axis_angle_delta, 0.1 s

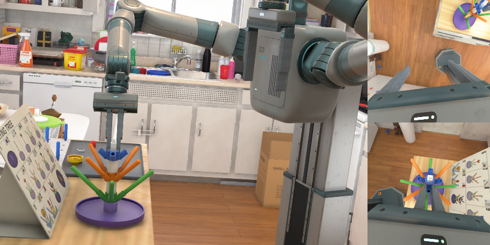R 629 -5 1073, 15 47 -87, 93 -36 -3, 15. L 402 380 1343, 0 0 -100, 0 -100 0, 128. Camera 1136 1488 1519, -43 -88 -22, -90 42 9

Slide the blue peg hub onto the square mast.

right position: 0.0 0.0 -0.1; rotation: -0.59 0.78 0.20 0.2; gripper: 3.1
left position: 0.0 0.0 0.0; rotation: 0.49 -0.87 0.03 0.1
